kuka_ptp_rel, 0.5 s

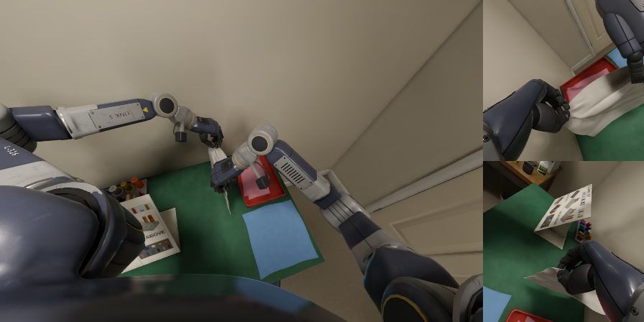R joints 1 46 -57 93 69 -88 -44, 324 117 242, -1 0 -100, -43 90 0, 0, tips 17 46 120, 21 60 124, 4 59 124, -13 57 122, -28 59 109. L joints 64 94 -106 97 -65 42 141, 481 211 262, 0 0 -100, -52 85 0, 0, tips 17 -45 121, 21 -59 125, 4 -55 124, -12 -53 122, -27 -54 109. Torso joints 689. Base. Head 12 56. Camera 109 18 757, 54 11 -83, 21 -98 0

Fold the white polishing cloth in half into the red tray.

R: PTP_REL {A1 -0.29, A2 0.35, A3 0.23, A4 -1.16, A5 0.36, A6 0.17, A7 -0.61}
R: GRIP(0.4)
L: PTP_REL {A1 -0.53, A2 -0.53, A3 0.04, A4 -1.22, A5 0.30, A6 0.50, A7 -0.65}
SET_base({forward -1.2, left -0.4, turn_left -0.01})
